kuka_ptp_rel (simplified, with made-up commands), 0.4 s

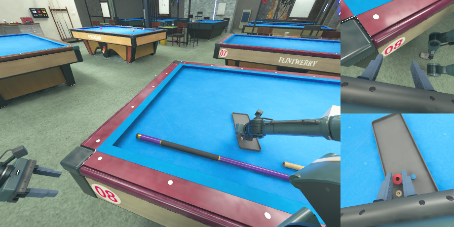R joints 77 81 -114 89 30 -40 -85, 456 -611 30, 50 -47 -73, -69 -73 0, 20. L joints 77 55 -97 82 -53 58 -80, 498 217 80, 0 -64 -76, -100 0 0, 62. Torso joints 371. Base. Head -24 36. Camera 110 -36 553, 74 -33 -59, -41 -91 0

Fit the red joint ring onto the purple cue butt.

R: PTP_REL {A1 4.53, A2 4.72, A3 4.09, A4 9.22, A5 9.43, A6 -6.51, A7 -7.54}
R: GRIP(0.0)
L: PTP_REL {A1 -0.01, A2 -0.04, A3 0.00, A4 -0.06, A5 0.01, A6 0.02, A7 -0.01}
